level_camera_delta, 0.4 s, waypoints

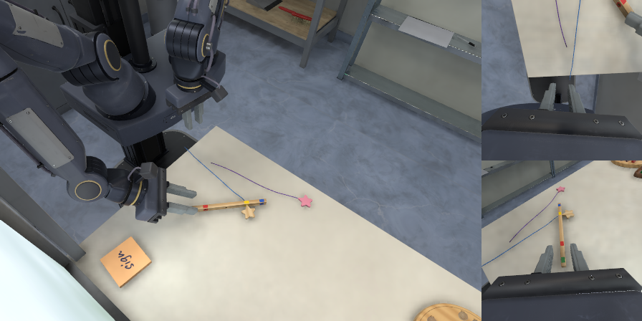R -70 618 331, 81 58 12, 15 1 -99, 32. L -79 559 530, 0 100 0, -71 0 -71, 22. Camera 660, 6 80 59, 100 -7 0

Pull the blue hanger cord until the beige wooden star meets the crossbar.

R492453517500500500500 L500500500500500500500
